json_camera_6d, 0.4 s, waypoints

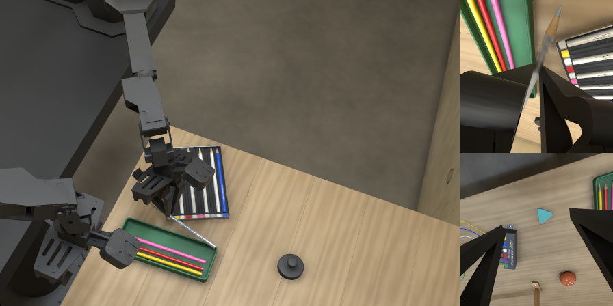R -263 183 1091, -14 59 80, 35 -73 59, 66. L -121 118 1320, 9 82 56, 52 -52 68, 6. Camera 1212, 11 -57 -81
{"right": {"position": [-0.263, 0.183, 1.091], "rotation": [-0.926, -0.361, 0.107, 0.351, -0.726, 0.592], "gripper": 0.066}, "left": {"position": [-0.121, 0.118, 1.320], "rotation": [-0.847, -0.233, 0.478, 0.524, -0.519, 0.675], "gripper": 0.006}}

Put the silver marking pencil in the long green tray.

{"right": {"position": [-0.263, 0.183, 1.091], "rotation": [-0.926, -0.362, 0.106, 0.351, -0.725, 0.593], "gripper": 0.066}, "left": {"position": [-0.149, 0.152, 1.310], "rotation": [-0.946, -0.037, 0.323, 0.279, -0.603, 0.748], "gripper": 0.001}}
